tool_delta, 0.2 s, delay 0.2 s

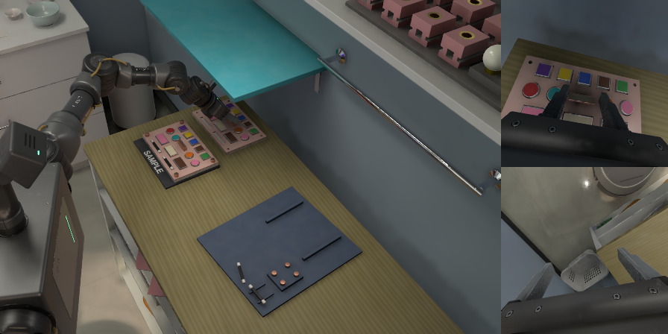R -54 1032 349, 0 100 0, -14 0 99, 110. L -66 1239 1542, 57 75 33, 51 -1 -86, 53. Base. Camera 1289, 0 69 72, 100 0 0

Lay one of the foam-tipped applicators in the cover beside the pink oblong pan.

R500500500 L486560477501497500523 B500500500
